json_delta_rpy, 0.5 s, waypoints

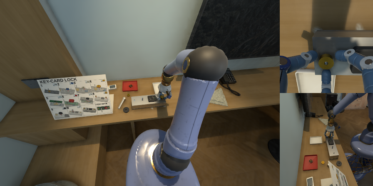R 454 -85 82, 0 -1 -100, 50 87 -1, 35, tips 0 -26 146, 22 13 147, -22 13 146. Camera 15 141 701, 62 -8 -78, -12 -99 0

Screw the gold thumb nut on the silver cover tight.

{"arm": {"position": {"x": 0.0, "y": 0.0, "z": -0.7}, "rotation": {"roll": 0.1, "pitch": 0.9, "yaw": 67.0}, "grip": 0.21, "thumb": {"thumb_x": 0.0, "thumb_y": 2.0, "thumb_z": 0.0}, "index": {"index_x": -2.1, "index_y": -1.2, "index_z": 0.0}, "middle": {"middle_x": 2.1, "middle_y": -1.0, "middle_z": 0.0}}}
